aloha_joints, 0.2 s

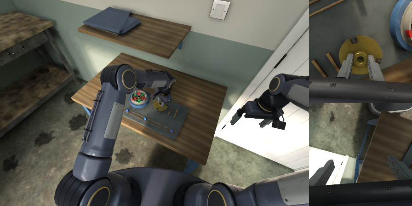R joints 3 7 -15 109 -20 59 -8, 367 -358 261, 0 0 -100, 0 100 0, 110. L joints -17 71 6 65 -38 56 -7, 583 16 67, 6 11 -99, 76 64 12, 29. Torso joints 539. Base. Camera 47 5 784, 60 6 -80, 10 -100 0
[-0.293, 1.235, 0.098, 1.129, -0.672, 0.986, -0.115, 0.27, 0.045, 0.118, -0.270, 1.911, -0.352, 1.034, -0.143, 1.00, 0.539, 0.000, 0.000, 0.000]

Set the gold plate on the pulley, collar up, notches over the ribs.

[-0.214, 1.158, 0.123, 1.134, -0.638, 1.023, -0.198, 0.19, 0.045, 0.118, -0.270, 1.911, -0.353, 1.034, -0.142, 1.00, 0.539, 0.000, 0.000, 0.000]
